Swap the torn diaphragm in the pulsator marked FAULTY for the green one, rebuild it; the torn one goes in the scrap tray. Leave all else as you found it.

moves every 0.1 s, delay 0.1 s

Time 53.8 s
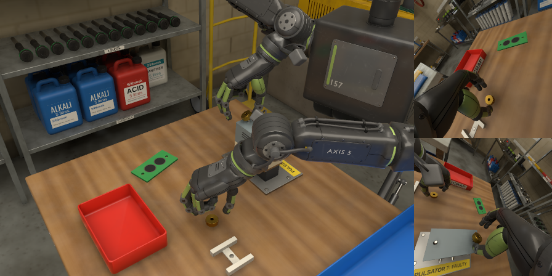C537 R516621442500600499400500494047t516516624i523577626m506578625r490540566l478539559e499558505 L498643388501600500600499491046t515484624i524423625m506423626r490460566l479461560e597601383

R487500503500513500500t499500500
R488500498500512500500
R489501496500507500500t500501500
R492501499
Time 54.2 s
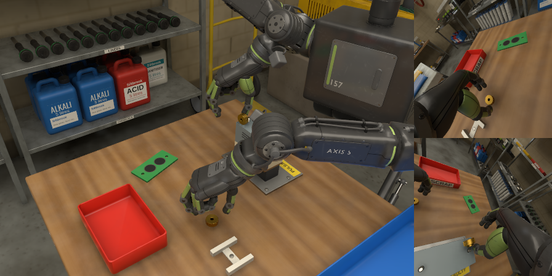C537 R510621442501600500401501511047t515516624i523577626m506578625r490540566l478539559e499558505 L498644388501600500600499491046t515484624i524423625m506423626r490460566l479461560e597601383

R502500509
R513500516e506489508
R523500510e515481499
R527500500500501500500e516484487
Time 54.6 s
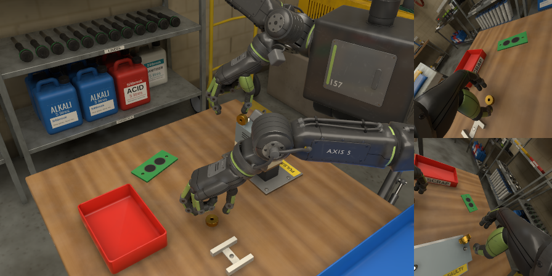C537 R514621446500600499401501511046t515516624i523577626m506578625r490540566l478539559e501554507 L498643388501600500600499491046t515484624i524423625m506423626r490460566l479461560e597600383

R521501491501502500500
R513501486501503500500
R509501486500503500500
R508501489499503500500
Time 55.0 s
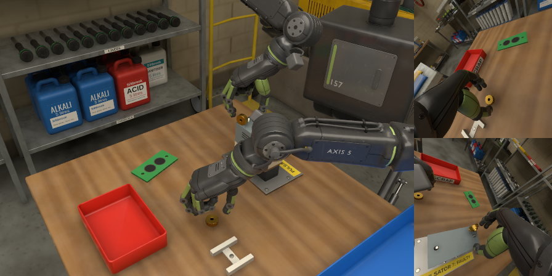C537 R521621441500600500401500515046t515516624i523577626m506578625r490540566l478539559e506552498 L498644388501600500600499491046t515484624i524423625m506423626r490460566l479461560e597600383

R505501494
hold
hold
hold
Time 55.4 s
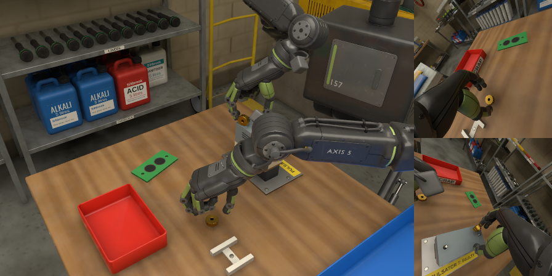C537 R522621439500600499401500516046t515516624i523578626m506578625r490540566l478539559e507552496 L498643388501600500600499491046t515484624i524423625m506423626r490460566l479461560e597600383

hold
R501496500 L508498496500499500500
R501491501 L516496490500497500500
R501488501 L528492484500495501500e529492482
R500487501 L538489481500493500500e540490479
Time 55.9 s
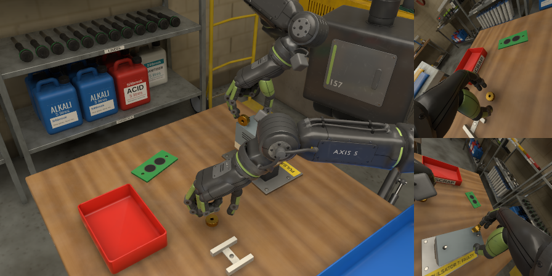C537 R522619439500600499401500516046t515516624i523578626m506578625r490540566l478539559e507551497 L503642385501600500600499494046t515484624i524423625m506423626r490460566l479461560e604599378

R500489501e505493506 L546486483500492500500e545489479
R500492501501501500500e508491504 L549486490500492500500e548488482
R500494499502504500500e511490499 L550483501500492500500
R499497498502508499500e510493494 L549483513500491499500
